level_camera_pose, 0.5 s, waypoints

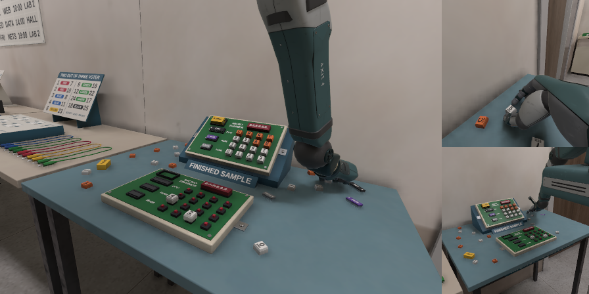R 339 258 591, 10 67 74, 99 0 -13, 13, tips 16 28 124, 15 67 125, 6 44 74. Base. Camera 272, 2 29 96, 100 -5 0
R585565398510567574599500487013t500500500i500500500m500500500 B500500500

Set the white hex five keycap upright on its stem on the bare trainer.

R585565398510569572599499488006t500504500i500496500
